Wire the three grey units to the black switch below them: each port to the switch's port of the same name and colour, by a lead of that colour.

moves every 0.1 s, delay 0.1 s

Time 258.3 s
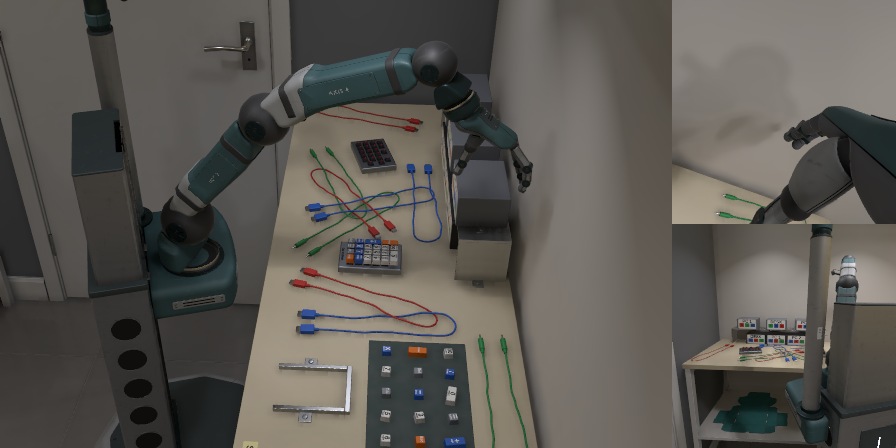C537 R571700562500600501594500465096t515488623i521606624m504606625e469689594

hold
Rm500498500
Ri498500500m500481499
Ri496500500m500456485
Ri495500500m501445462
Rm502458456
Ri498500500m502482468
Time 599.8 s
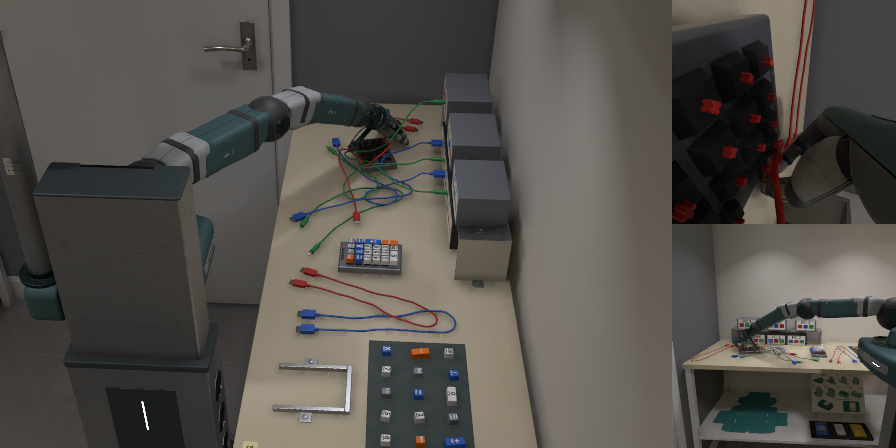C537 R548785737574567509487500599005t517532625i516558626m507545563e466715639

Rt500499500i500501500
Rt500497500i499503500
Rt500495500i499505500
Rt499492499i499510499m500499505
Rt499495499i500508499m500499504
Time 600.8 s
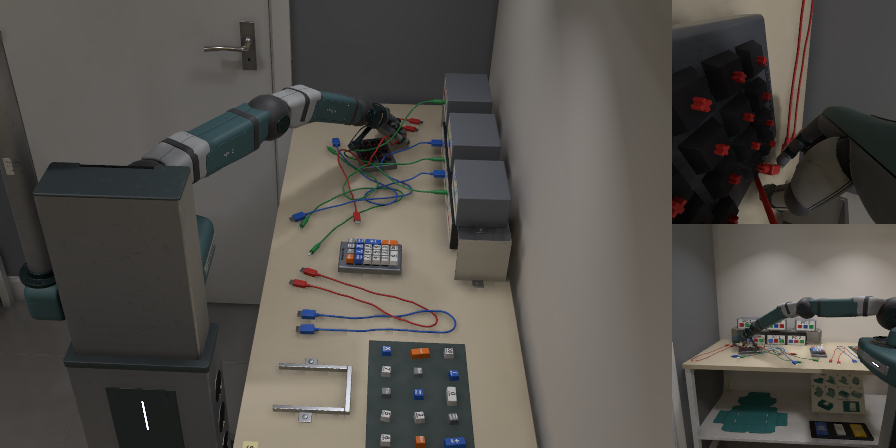C537 R548783737574567509487500599015t515526624i515568626m507544571e466714639

R500476500m500500502
R500477500
R500481500m500500502
R500490500
R500496500
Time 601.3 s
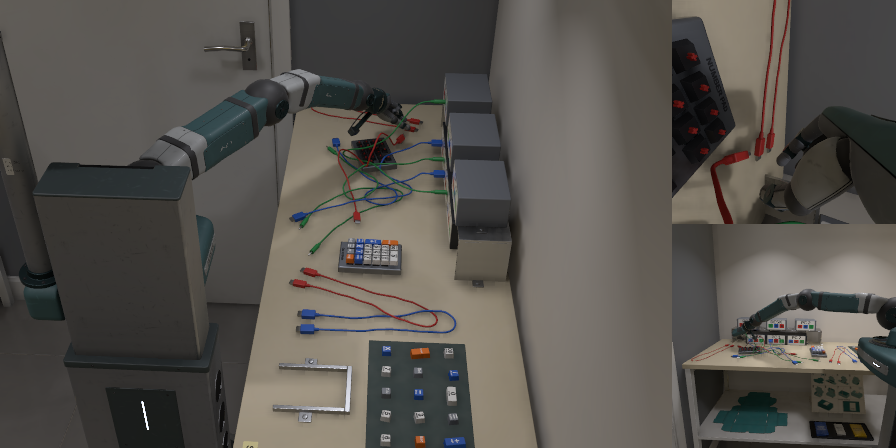C537 R548772737574567509487500599015t515526624i515568626m507544574e465704638

hold
hold
R498494493502503503500
R495487486504506506500
R491478476507510510500
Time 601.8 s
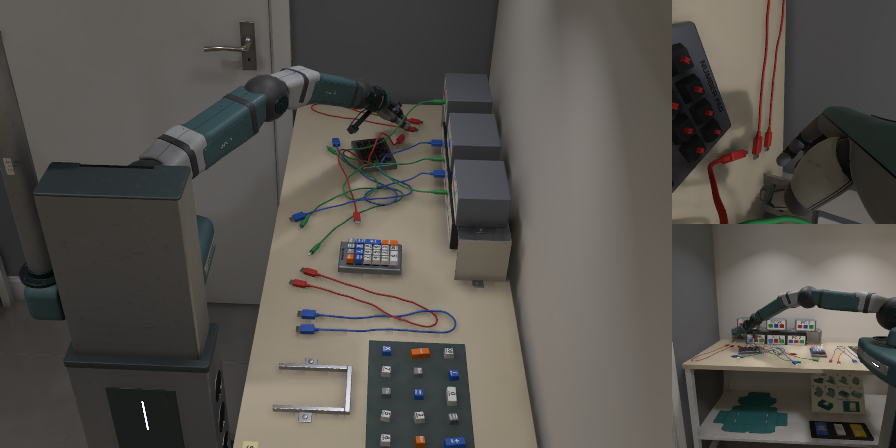C537 R548771736572568509490498599015t515526624i515568626m507544574e465702638

R488475468510513514500
R485476458513517518500
R483481450515521522500
R482488445516523523500
R481495444516523523500
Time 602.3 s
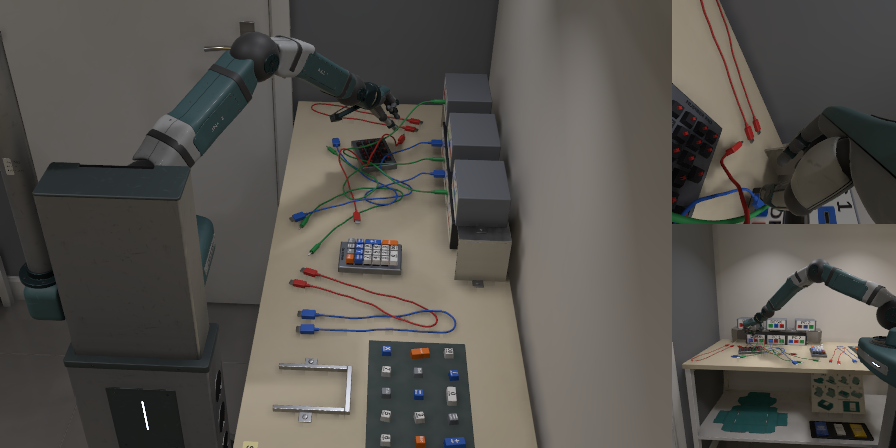C537 R538760714549587509526476594015t515526624i515568626m507544574e461669626

R482499444517524523500
R482500445517524523500
R482500444518525522500
R482500444518525521500
R482501444518525521500
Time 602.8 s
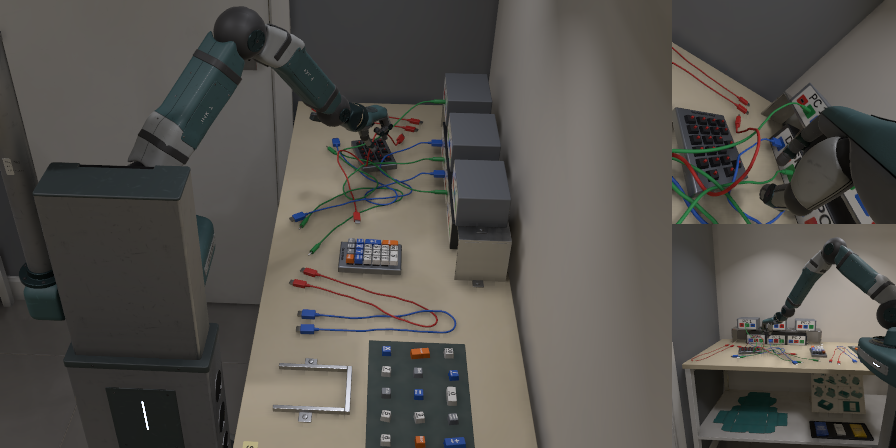C537 R528760689523595522567468567015t515526624i515568626m507544574e457656615

R481502444518525520500
R481502444518526520500
R481504444518526519500
R481512445519526518500
R481522448518525516500
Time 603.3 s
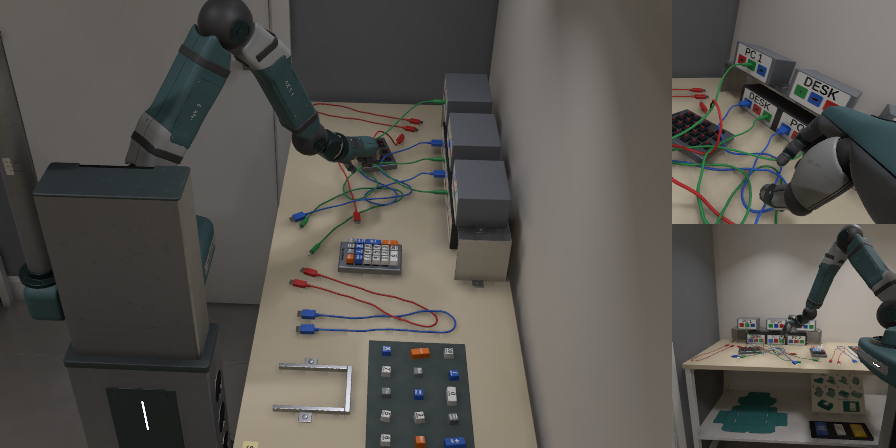C537 R515762659506586550597484515015t515526624i515568626m507544574e453644601

R483529455516522514500
R487532464513518511500
R493530478508511507500
R498524490
R500514497500501501500
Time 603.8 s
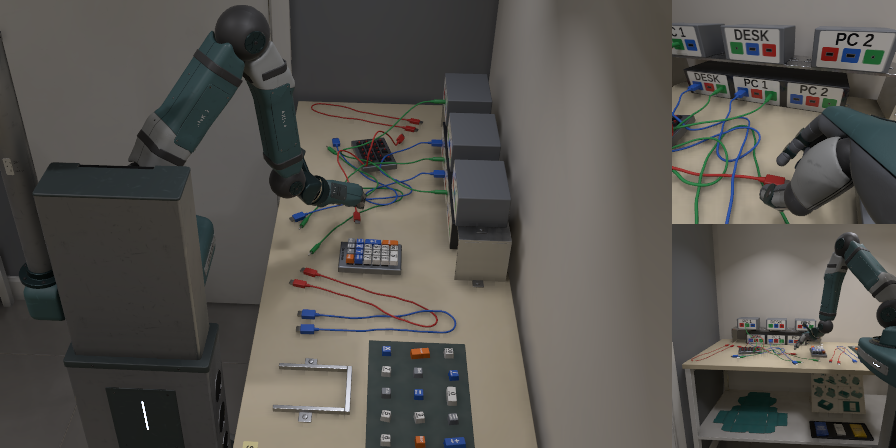C537 R509775645508576564599500488015t515526624i515568626m507544574e460650602

hold
hold
hold
R508506503504503499500
R514511506508505499500
R513515506508505499500
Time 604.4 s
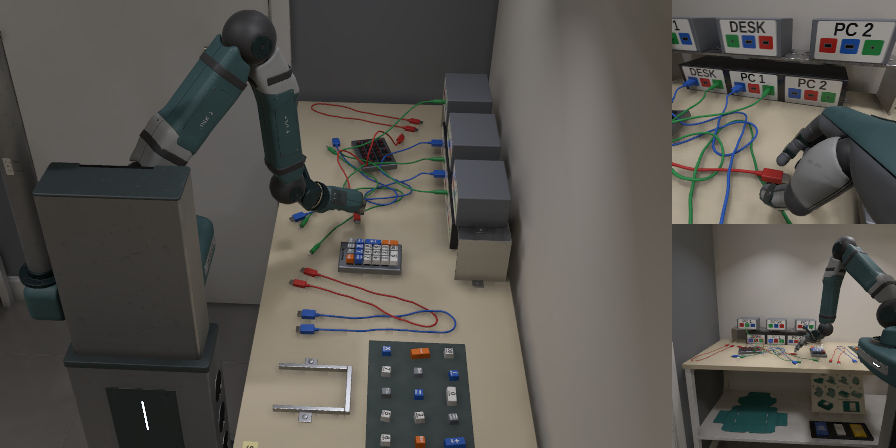C537 R510777645509575565599500486015t515526624i515568626m507544574e464653604

R509514503505503499500
R504514501
R502513500
R500509500501500500500
hold
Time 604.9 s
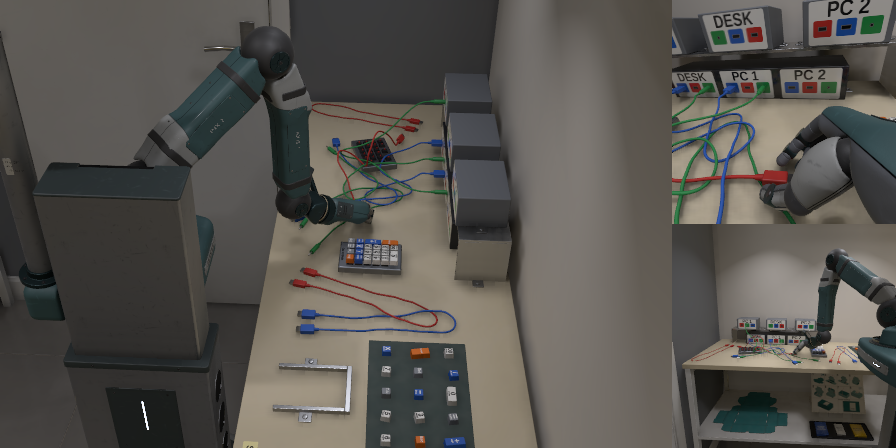C537 R515785647513570570598500482015t515526624i515568626m507544574e471663608

R500502500500500500500
hold
Rt499504500i500495500
hold
Rt499505500i500494500
Rt499505500i500494500
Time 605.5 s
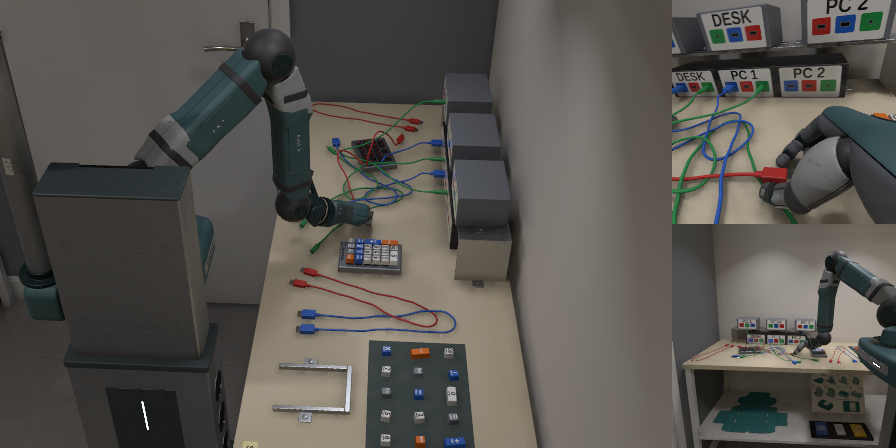C537 R515785647514569571598500481012t516527625i515565626m507544574e471663608

Rt498505500i500494500
Rt499505500i501493500
R499502500t499506499i501492499
Rt499504499i501494499
Rt499509498i501490497m500500498
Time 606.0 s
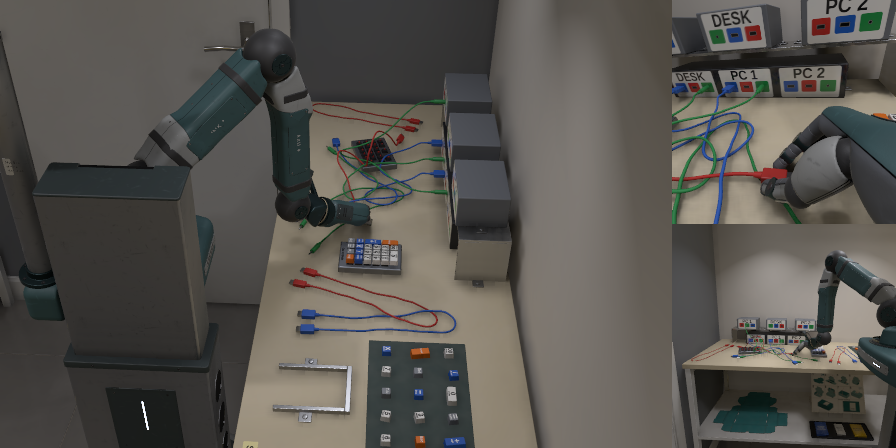C537 R515785647514569571598500481005t517531625i516559627m507544574e471663608

Rt499510497i501489496m500500497
Ri501490497m500500497
R500501501495497501500m500500497
R501500501490495501500m500500497
R501500502485491502500
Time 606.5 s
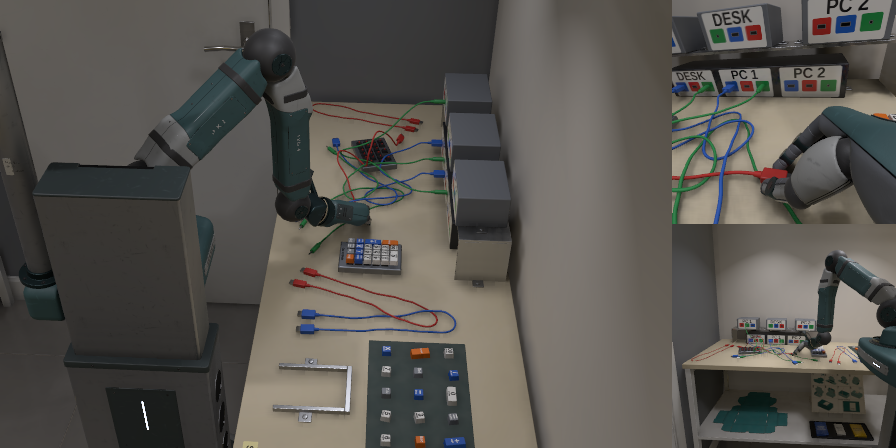C537 R515785647512572568599499484005t517531625i516558626m507544570e470662607

R501500503480487502500m500500497
R501499504477483501500
R501500504475479499500m500500497
R501500504476476497500
R500501504477475496500
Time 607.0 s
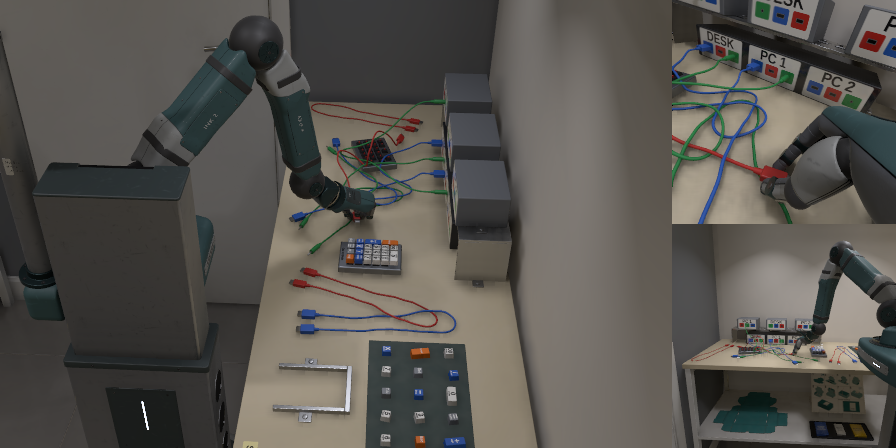C537 R515785648498590543600499507004t518531625i516557626m507544567e465655605

R499501504479474495500
R498501504480473493500
R498501504481472491500
R497501503483472490500
R496502502484472488500
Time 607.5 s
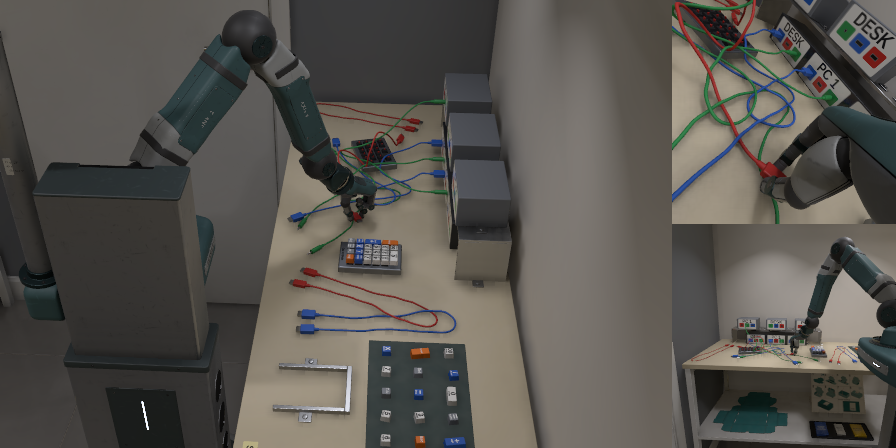C537 R515785648498600506586499551004t518532625i516558626m507544566e463653605

R496503502485472487500
R495503502486472485500
R495504501487473483500
R495504500489474481500
R495505500490475479500
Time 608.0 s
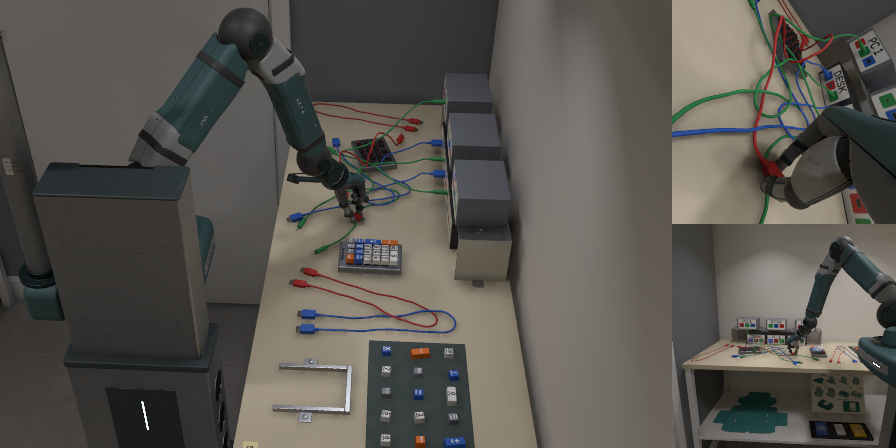C537 R515784648525596486553499585004t518533624i516558626m507544566e461653607

R495506500491476477500
R495506499492478476500
R496506499494482476500
R496505499496485477500
R497505499497489481500
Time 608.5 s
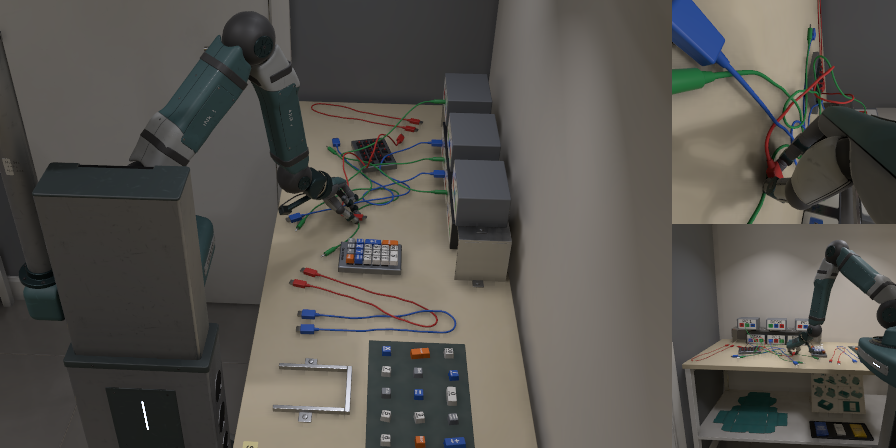C537 R514785648565575490516499599004t516533624i516559627m507544566e463657612

R498504499498493486500
R499502499499496492500
hold
R500501500
hold
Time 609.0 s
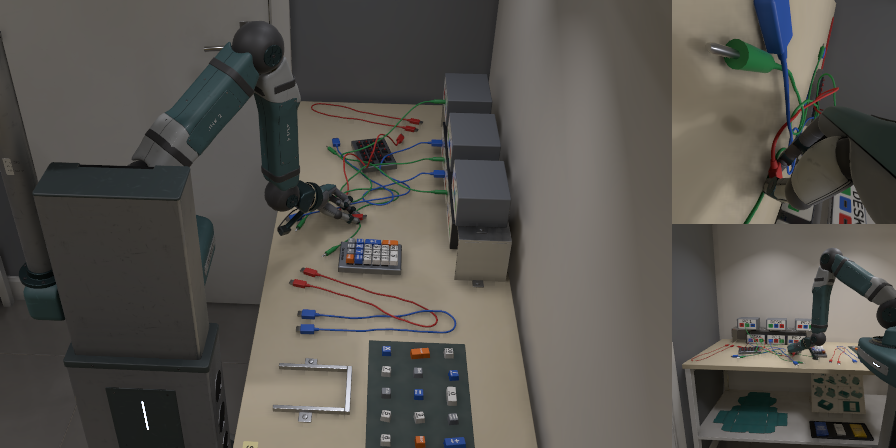C537 R514785648580560496505500600004t516533624i516559627m507544566e466663615

Rt500511498i502488496m500500499
Rt501518495i503481493
R500500500t502525491i505474489
R500495500t502526490i505473488m500500499
R500489500m500501498
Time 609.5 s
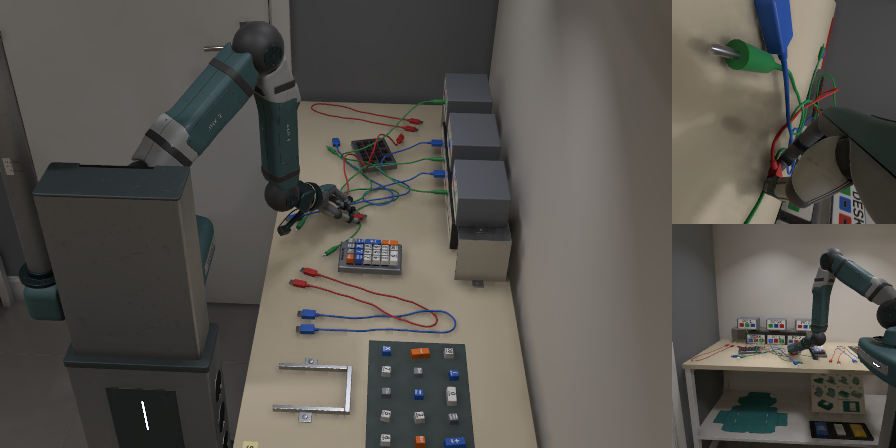C537 R514785648580560496505500600003t515534625i516558626m507544565e465662615

R500482500t502522492i504476490
R500478500t501515495i502483494
R500479500t501512496i501486495
R500483500
R500491500t501513496
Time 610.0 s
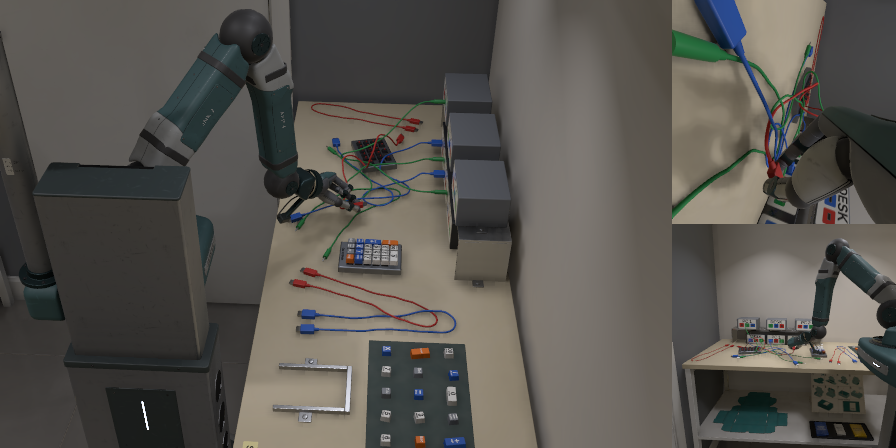C537 R514776648580560496505500600004t515533625i516558626m507545563e461655611

R500497500
hold
hold
R506497508500500501500
R512495517501500502500
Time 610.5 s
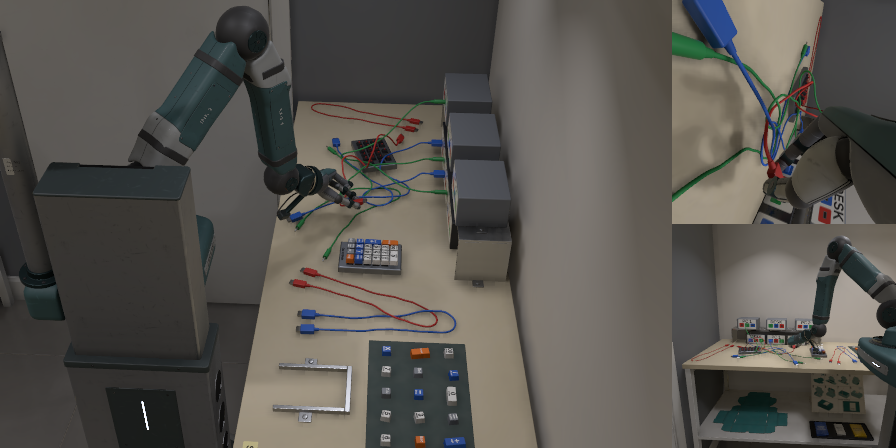C537 R514775648580560496505500600004t515533625i516558626m507545563e459653610

R520493528501500503500
R524493536501500503500
R527493543502499503500t501515496i503484495
R527495546502499504500t501517495i503482494
R527497547501499504500t502520493i504480492
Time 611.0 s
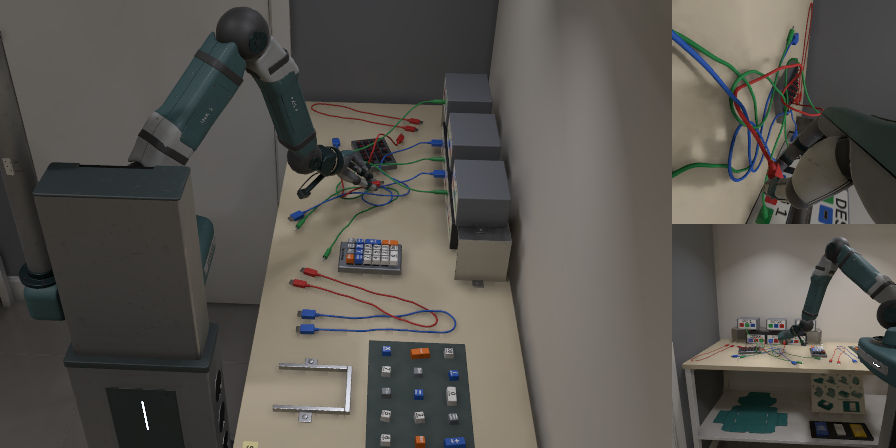C537 R525771665577564498504498600004t514533625i516558627m507545563e459654612

R527498548501499504500t503522492i504478491
R525498549502499504500t504525491i503476489
R523499549502500504500t506527490i503475488
R522501549502500504500t507527490
R521504549502499503500
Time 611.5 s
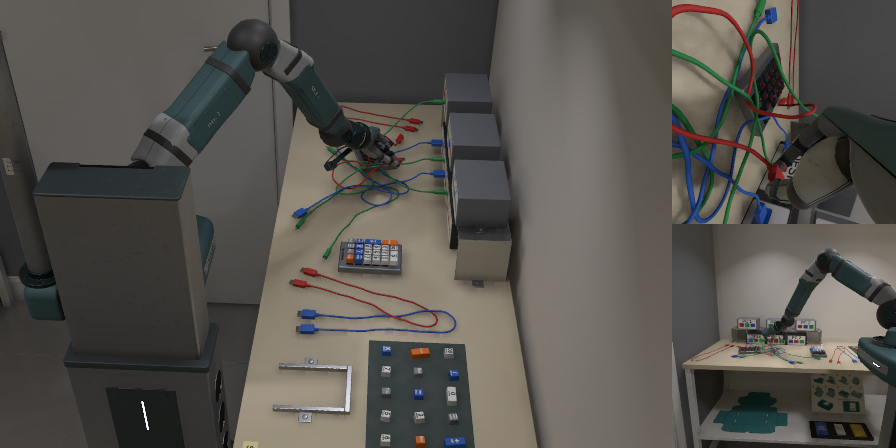C537 R540771692571570500504496600003t512532625i516556626m507545563e464666621

R520508550502499503500i505476489
R520511549501499503500
R525514541501501503500
R529515530501502502500
R529514516501502501500
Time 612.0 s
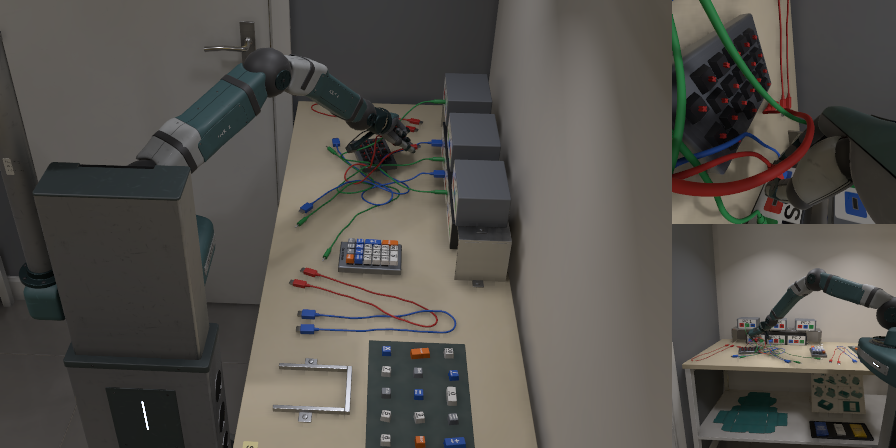C537 R552776712567574500504495600004t512532625i516556626m507545563e468683629

R524510506501502500500
R514506500
hold
Rt504521493i503481492
Rt504514496i502487495m500500499
